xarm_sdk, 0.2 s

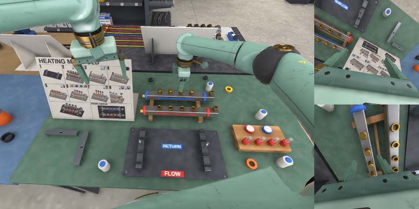R 576 -244 134, 1 0 -100, -96 27 -1, 60. L 491 66 314, 0 0 -100, 0 100 0, 110. Base. Camera 106 -17 629, 59 -14 -79, -23 -97 0
right.set_servo_cartesian([575.8, -244.4, 133.5, -179.3, -0.1, -105.7])
right.set_gripper_position(465)
left.set_servo_cartesian([490.9, 66.1, 314.4, 180.0, -0.1, -180.0])
left.set_gripper_position(850)
base.move(0.0, 0.0, 0.0)

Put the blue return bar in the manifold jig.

right.set_servo_cartesian([572.1, -240.4, 110.9, -179.3, -0.1, -105.7])
left.set_servo_cartesian([490.8, 66.0, 314.5, 180.0, 0.0, -180.0])
